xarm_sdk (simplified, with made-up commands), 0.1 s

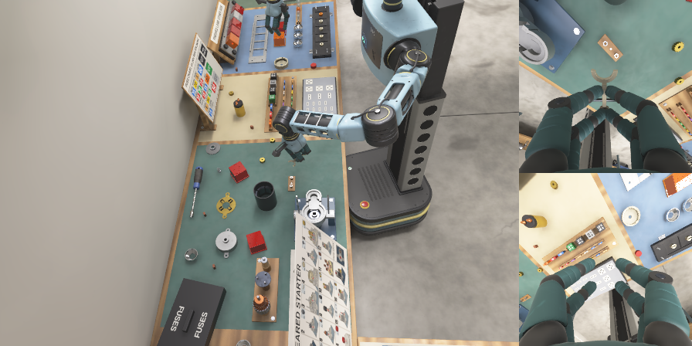R 398 -326 1079, 0 0 -100, -72 -70 0, 26, tips 19 -21 131, 19 21 131, -19 21 131, -19 -21 131. L 458 246 944, -15 -10 -98, 49 -87 2, 1, tips 18 7 130, 19 -10 130, -19 -5 130, -19 6 130. Base. Camera 588 1174 2124, 2 -60 -80, -97 18 -16
right.set_servo_cartesian([397.6, -326.2, 1078.9, -179.7, 0.1, -45.8])
right.set_gripper_position(195)
right.move_thumb(18.8, -21.0, 131.2)
right.move_index(18.6, 20.8, 130.9)
right.move_middle(-18.6, 21.5, 131.2)
right.move_ring(-18.6, -21.0, 131.3)
left.set_servo_cartesian([458.2, 245.6, 943.8, 179.0, 10.2, 29.4])
left.set_gripper_position(4)
left.move_thumb(18.4, 6.6, 130.3)
left.move_index(18.6, -10.1, 130.3)
left.move_middle(-18.6, -5.3, 130.0)
left.move_ring(-18.6, 5.5, 130.0)
base.move(0.0, 0.0, 0.0)

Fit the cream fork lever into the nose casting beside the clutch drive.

right.set_servo_cartesian([397.5, -326.3, 1078.9, -179.7, 0.1, -45.7])
right.set_gripper_position(197)
right.move_index(18.6, 21.3, 131.5)
right.move_middle(-18.6, 22.2, 131.7)
right.move_ring(-18.6, -21.7, 131.4)
left.set_servo_cartesian([455.2, 312.7, 979.0, 179.3, 10.3, 48.5])
left.set_gripper_position(0)
left.move_thumb(18.4, -4.1, 125.4)
left.move_index(18.6, 7.2, 121.9)
left.move_middle(-18.6, 11.0, 121.5)
left.move_ring(-18.6, -10.8, 121.5)
